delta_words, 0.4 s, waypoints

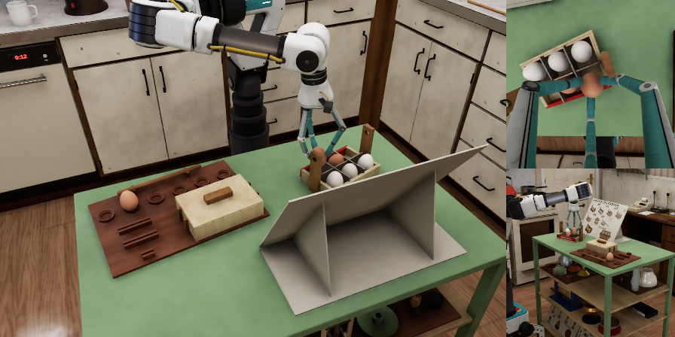R 151 644 916, 11 99 -3, -96 12 26, 31, tips 0 -20 199, 20 12 199, -19 12 199. Base. Camera 737, -2 60 80, 100 3 0

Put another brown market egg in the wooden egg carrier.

R right 2 down 30 away 2 tipaway 1 tipleft 2 close 15t500514496i479488492m520491492 B500500500
